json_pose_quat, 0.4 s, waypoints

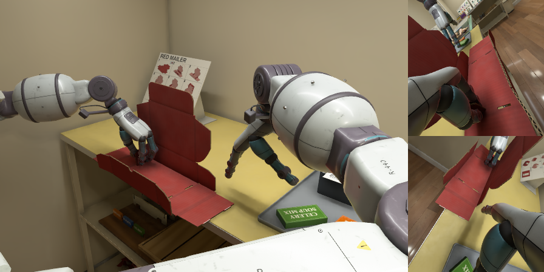R 756 -116 950, 7 -38 -92, 15 92 -37, 119, tips 19 -37 140, 36 167 131, 6 190 125. L 704 318 874, 16 3 -99, -26 97 -1, 0, tips 20 -45 153, 29 -62 154, 5 -67 154. Base. Camera 141 -510 1377, 66 64 -40, 70 -72 0
{"right": {"position": [0.756, -0.116, 0.950], "rotation": [0.049, 0.067, 0.978, -0.190], "gripper": 0.119, "thumb": [0.019, -0.037, 0.140], "index": [0.036, 0.167, 0.131], "middle": [0.006, 0.190, 0.125]}, "left": {"position": [0.704, 0.318, 0.874], "rotation": [0.080, -0.131, 0.988, 0.003], "gripper": 0.000, "thumb": [0.020, -0.045, 0.153], "index": [0.029, -0.062, 0.154], "middle": [0.005, -0.067, 0.154]}, "base": [0.000, 0.000, 0.000]}

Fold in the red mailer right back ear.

{"right": {"position": [0.767, -0.077, 0.915], "rotation": [0.051, 0.068, 0.977, -0.197], "thumb": [0.019, -0.037, 0.141], "index": [0.038, 0.177, 0.119], "middle": [0.006, 0.190, 0.126]}, "left": {"position": [0.703, 0.320, 0.862], "rotation": [0.075, -0.125, 0.989, 0.005], "thumb": [0.023, -0.057, 0.149], "index": [0.029, -0.056, 0.152], "middle": [0.006, -0.064, 0.153]}, "base": [0.000, 0.000, 0.001]}
